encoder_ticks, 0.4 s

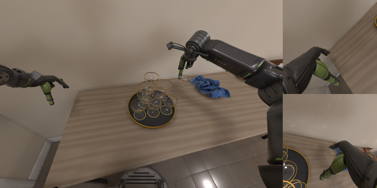R joints 96 40 -82 87 -119 86 -117, 607 -234 227, -1 -1 -100, 95 -32 0, 96, tips 15 -12 123, 24 101 126, 6 106 125, -10 41 65, -21 40 59. L joints 91 89 -79 113 79 -68 26, 442 421 201, 1 1 -100, -100 0 -1, 96, tips 15 12 123, 24 -105 124, 7 -106 125, -10 -40 66, -21 -40 59. Torso joints 373. Base. Head 0 45. Camera 103 2 544, 70 0 -71, 0 -100 0
3144,2508,1110,3034,692,3026,721,96,15,-12,123,24,101,126,6,106,125,-10,41,65,-21,40,59,3087,3057,1155,3334,2943,1275,2348,96,15,12,123,24,-105,124,7,-106,125,-10,-40,66,-21,-40,59,373,0,0,2048,2051,2561

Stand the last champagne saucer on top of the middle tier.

3084,2493,1098,2827,680,2873,580,96,15,-12,123,24,105,124,6,106,125,-10,40,66,-21,39,60,3087,3057,1155,3335,2943,1275,2348,96,15,12,123,23,-106,124,7,-106,125,-10,-40,66,-21,-40,59,373,0,0,2048,2051,2561
